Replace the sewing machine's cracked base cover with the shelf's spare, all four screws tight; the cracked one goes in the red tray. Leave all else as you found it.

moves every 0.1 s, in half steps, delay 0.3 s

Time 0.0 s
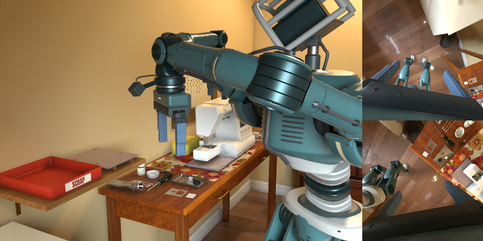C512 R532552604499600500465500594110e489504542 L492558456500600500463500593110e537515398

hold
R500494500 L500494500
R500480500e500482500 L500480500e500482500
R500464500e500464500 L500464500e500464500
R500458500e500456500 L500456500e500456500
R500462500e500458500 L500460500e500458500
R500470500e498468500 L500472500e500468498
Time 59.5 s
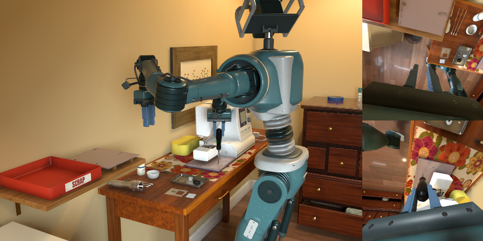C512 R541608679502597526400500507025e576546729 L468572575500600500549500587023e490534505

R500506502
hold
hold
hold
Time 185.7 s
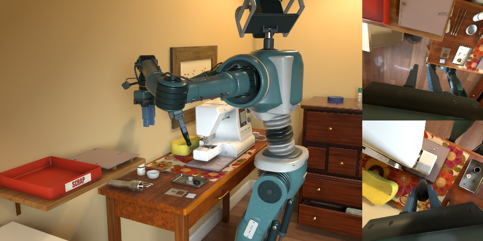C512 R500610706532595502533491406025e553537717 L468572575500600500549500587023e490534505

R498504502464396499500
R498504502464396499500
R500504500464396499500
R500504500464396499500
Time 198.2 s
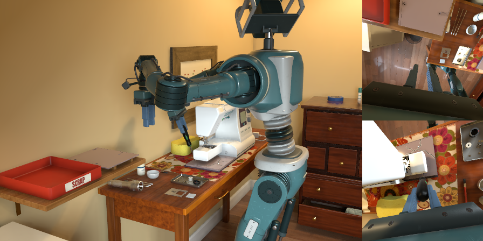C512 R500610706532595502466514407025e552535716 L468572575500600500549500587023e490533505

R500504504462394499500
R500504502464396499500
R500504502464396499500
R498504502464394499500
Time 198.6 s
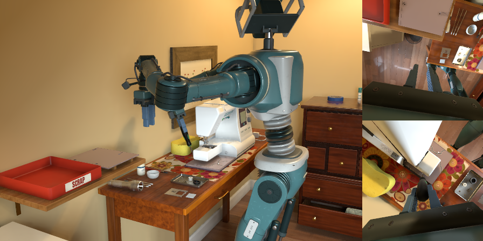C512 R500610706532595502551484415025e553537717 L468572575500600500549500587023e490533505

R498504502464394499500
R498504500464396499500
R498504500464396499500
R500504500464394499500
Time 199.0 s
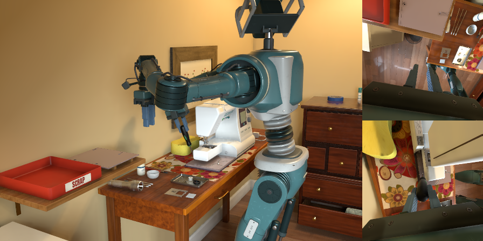C512 R499610706532595502593469482025e553538717 L468572575500600500549500587023e490533505

R500504500464394501500
R500504500464396499500
R498504500464396499500
R498504500464396499500
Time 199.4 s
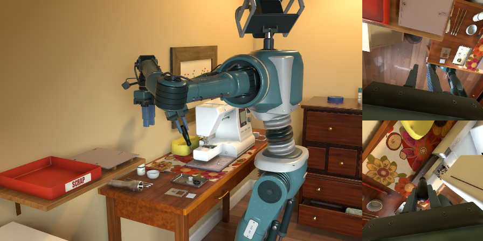C512 R499610706532595502575473560025e553539717 L468572575500600500549500587023e490533505

R498504500466402499500e500498500
R500500500480438500500
R500496500496486502500
R500496502514540503500
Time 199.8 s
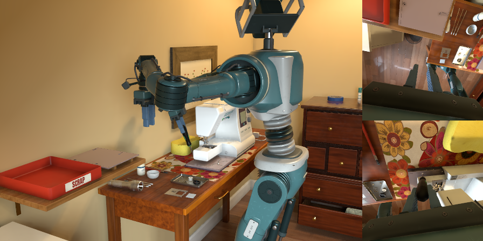C512 R499610706532595502510495599025e553540717 L468572575500600500549500587023e490534505

R498496502528582501500
R498498500534600503500
R500498500536604503500
R502498502536604503500
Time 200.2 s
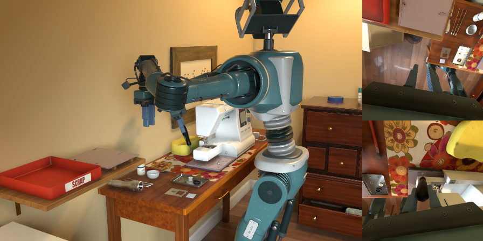C512 R499609706532595502523491597025e553539717 L468572575500600500549500587023e490534505

R502500502534604503500
R500500500534604503500
R500500500534604501500
R502500500534604501500e496492498
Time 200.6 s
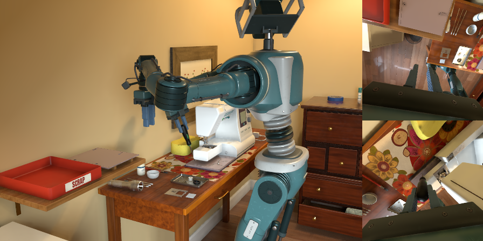C512 R499609706531595502588470538025e553538717 L468572575500600500549500587023e490534505

R502498500536604503500
R502498498536604503500
R502500498534604503500
R500500500534604501500
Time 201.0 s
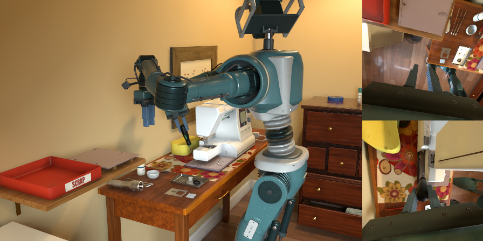C512 R499609706531595502586472458025e553537717 L468572575500600500549500587023e490533505

R500500500534604501500
R500498498536604503500
R500498498536604503500e496488498
R500500500536604501500
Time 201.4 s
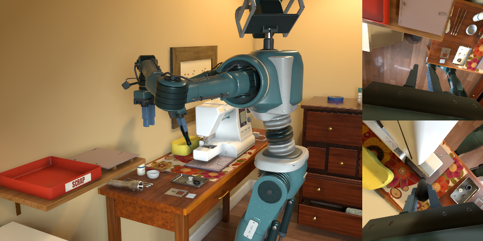C512 R500609706532595501529492405025e553537717 L468572575500600500549500587023e490534505

R500500498534604501500
R500500500536604503500
R500500500536604503500
R500500498534604501500
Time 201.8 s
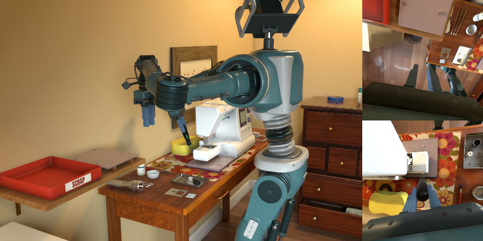C512 R500609705532595502453517413025e553535717 L468572575500600500549500587023e490533505

R500500498534604501500
R498498500536604503500
R498498500536604503500
R500500500534604501500e494488497
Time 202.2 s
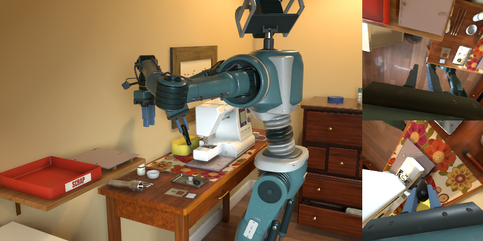C512 R500609705532595501408531478025e552534717 L468572575500600500549500587023e490533505

R500502500534604501500
R498500500536604501500
R500500500534598501500
R502502500520560502500
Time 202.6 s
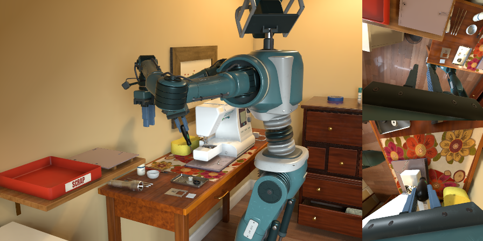C512 R499609705532595502422525557025e551532716 L468572575500600500549500587023e490534505

R502506500506520501500
R502506502
R502504500500500500500
hold
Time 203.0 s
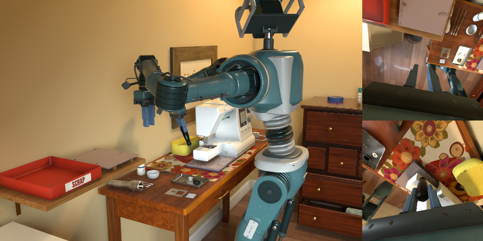C512 R500610705531595502456513589025e551531716 L468572575500600500549500587023e490534505

R500504500500500500500
hold
hold
R500504500486456499500
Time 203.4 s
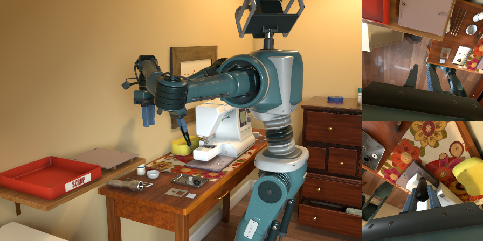C512 R500610705531595502457513589025e551531716 L468572575500600500549500587023e490534505

R500504500470412499500
R500504500464396499500
R500504500464394499500
R502504500464394499500
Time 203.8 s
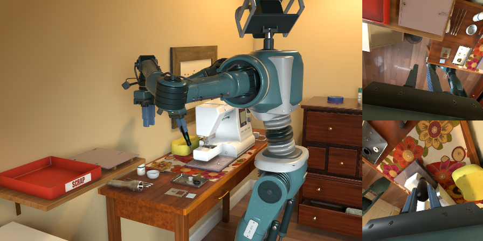C512 R499610705532595502432522570025e551532716 L468572575500600500549500587023e490534505

R502504500464394499500
R502504500464394499500
R500504502464394499500
R500504502464394499500
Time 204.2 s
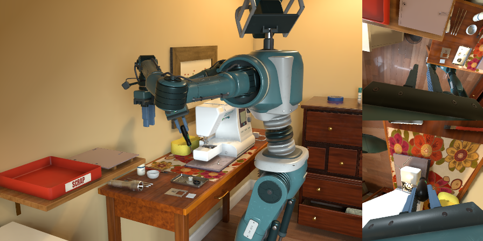C512 R500610705532595502405532495025e552534716 L468572575500600500549500587023e490534505

R500504502464394499500
R500504502464394499500
R500504502462394499500
R500504502462394499500e506498503
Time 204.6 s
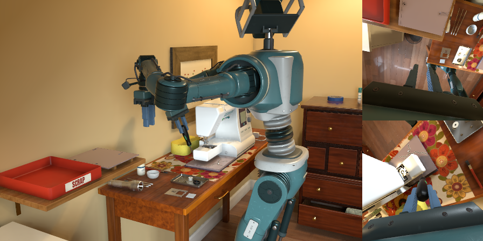C512 R500610705532595502440522423025e552536716 L468572575500600500549500587023e490534505

R500504502464394499500
R500504500464396499500
R500504502464396499500
R500504502462394499500
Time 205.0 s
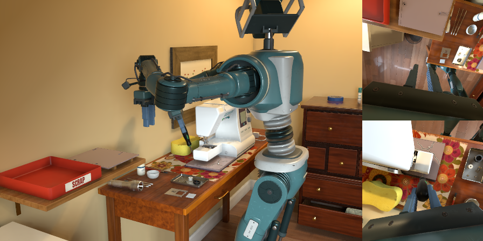C512 R500610706532595502514497401025e552536717 L468572575500600500549500587023e490534505

R500504502462394499500
R500504502464396499500
R498504500464396499500
R498504500464394499500
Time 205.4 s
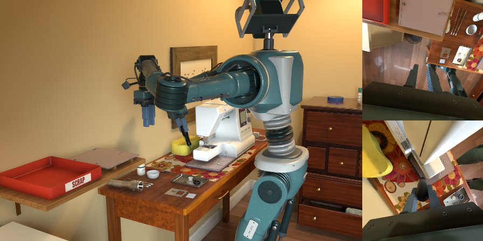C512 R500610706532595502579474444025e553537717 L468572575500600500549500587023e490534505

R498504500464394499500
R500504500464396499500
R500504500464396499500
R500504500464396499500
